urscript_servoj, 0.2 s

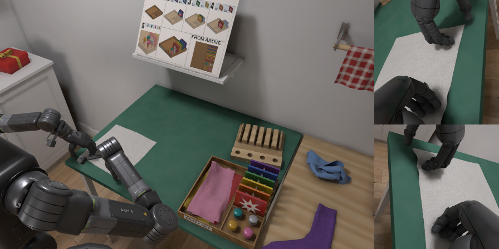R joints 41 34 -58 124 43 -83 20, 355 -58 19, -10 -12 -99, 64 75 -16, 45, tips 15 17 124, 21 76 125, 4 77 125, -12 78 122, -28 80 110. L joints 43 48 -58 127 50 -73 17, 357 125 20, -10 12 -99, -64 75 16, 45, tips 15 -17 124, 21 -78 125, 4 -77 125, -12 -78 122, -28 -80 109. Torso joints 262. Base. Camera -122 -721 956, 63 40 -67, 52 -86 -3
servoj([0.7210, 0.5895, -1.0097, 2.1586, 0.7418, -1.4464, 0.3478]) # right
rq_move(136) # right
set_thumb([0.015, 0.017, 0.124]) # right
set_index([0.021, 0.076, 0.125]) # right
set_middle([0.004, 0.077, 0.125]) # right
set_ring([-0.012, 0.078, 0.122]) # right
set_little([-0.028, 0.080, 0.110]) # right
servoj([0.7439, 0.8411, -1.0176, 2.2083, 0.8738, -1.2803, 0.2966]) # left
rq_move(135) # left
set_thumb([0.015, -0.017, 0.124]) # left
set_index([0.021, -0.078, 0.125]) # left
set_middle([0.004, -0.077, 0.125]) # left
set_ring([-0.012, -0.078, 0.122]) # left
set_little([-0.028, -0.080, 0.109]) # left
set_torso([0.262])
set_base([0.000, 0.000, 0.0000])

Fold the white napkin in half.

servoj([0.7146, 0.5923, -1.0172, 2.1660, 0.7430, -1.4553, 0.3506]) # right
rq_move(139) # right
set_index([0.022, 0.074, 0.125]) # right
set_middle([0.004, 0.076, 0.125]) # right
set_ring([-0.013, 0.078, 0.122]) # right
servoj([0.7353, 0.8435, -1.0281, 2.2200, 0.8712, -1.2920, 0.3014]) # left
rq_move(138) # left
set_index([0.023, -0.074, 0.125]) # left
